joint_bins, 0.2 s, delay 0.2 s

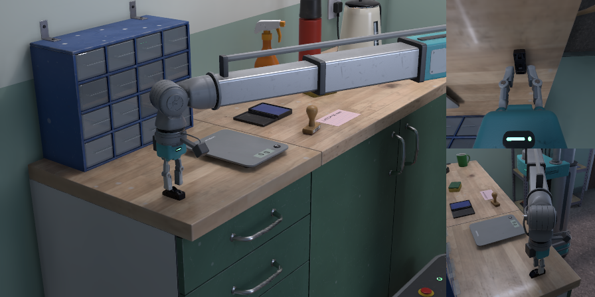R joints -64 257 229 0 -90 64, 471 870 36, 0 0 -100, 0 100 0, 22. Torso joints 571. Camera -573 1947 705, 60 -71 -37, -77 -63 -2

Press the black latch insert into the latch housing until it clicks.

128 128 128 128 128 128 0 128
